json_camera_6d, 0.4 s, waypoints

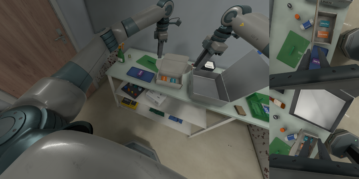R 400 -146 577, -8 62 78, -9 78 -62, 28. L 181 -253 658, 12 60 79, -3 80 -61, 28. Base. Camera 1268, 0 -62 -78
{"right": {"position": [0.400, -0.146, 0.577], "rotation": [0.992, 0.123, 0.010, -0.090, 0.776, -0.624], "gripper": 0.028}, "left": {"position": [0.181, -0.253, 0.658], "rotation": [0.993, -0.051, -0.111, -0.026, 0.796, -0.605], "gripper": 0.028}, "base": [0.000, 0.000, 0.000]}

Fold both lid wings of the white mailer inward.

{"right": {"position": [0.414, -0.203, 0.620], "rotation": [0.947, 0.298, -0.121, -0.310, 0.745, -0.591], "gripper": 0.028}, "left": {"position": [0.188, -0.263, 0.666], "rotation": [0.949, 0.179, -0.258, -0.302, 0.746, -0.594], "gripper": 0.028}, "base": [0.000, 0.000, 0.000]}
